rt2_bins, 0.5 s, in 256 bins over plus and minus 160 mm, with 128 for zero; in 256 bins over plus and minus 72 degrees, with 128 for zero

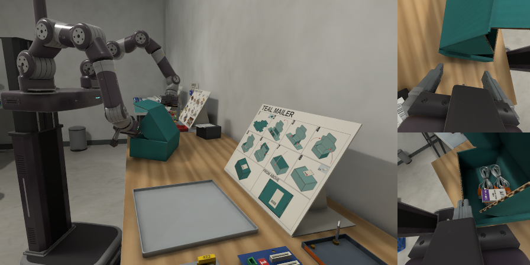R 411 -83 99, -7 82 -57, 100 2 -10, 2. L 491 185 139, -1 -45 -89, -100 -1 2, 94. Base. Camera 841 -1049 355, -14 96 -22, 99 15 3

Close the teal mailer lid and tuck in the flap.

0 128 128 118 128 120 128 190 128 128 128 128 128 128 0 128 128 128
